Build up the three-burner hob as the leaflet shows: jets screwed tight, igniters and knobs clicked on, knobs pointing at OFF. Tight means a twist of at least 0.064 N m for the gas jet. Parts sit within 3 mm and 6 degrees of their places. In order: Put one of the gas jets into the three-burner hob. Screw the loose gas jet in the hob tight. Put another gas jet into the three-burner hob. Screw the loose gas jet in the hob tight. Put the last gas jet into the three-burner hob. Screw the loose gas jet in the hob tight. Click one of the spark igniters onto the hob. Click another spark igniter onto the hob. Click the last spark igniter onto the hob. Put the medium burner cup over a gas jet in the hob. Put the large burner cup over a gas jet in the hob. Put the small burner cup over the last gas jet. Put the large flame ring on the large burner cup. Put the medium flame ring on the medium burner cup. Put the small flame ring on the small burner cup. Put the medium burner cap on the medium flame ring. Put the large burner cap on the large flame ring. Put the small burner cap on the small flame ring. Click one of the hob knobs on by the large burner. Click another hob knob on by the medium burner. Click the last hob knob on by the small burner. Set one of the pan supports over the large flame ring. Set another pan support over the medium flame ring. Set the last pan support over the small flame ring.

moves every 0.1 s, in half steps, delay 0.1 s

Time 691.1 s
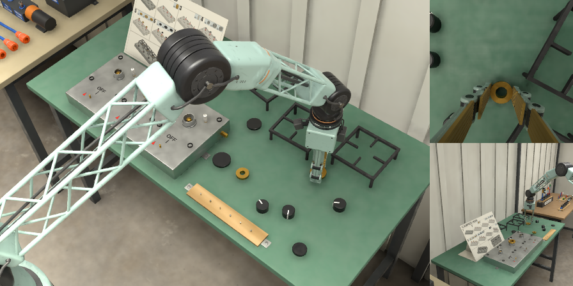C551 R561850505500600500534500594049e480693459

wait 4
R497472501
R493442503
R474418512
R455418524
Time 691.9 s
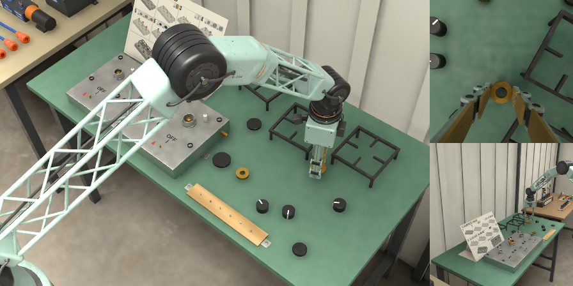C551 R560842505500600501534499594049e478689458

R430438534
R413460543500500504500
R405482547
R402486548500500507500
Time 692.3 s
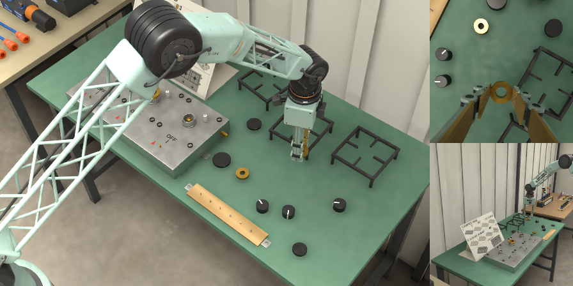C551 R544831513500600501534499594049e466675461

R402488548500500507500
R404490549500500507500
R404490549500500507500
R402490548
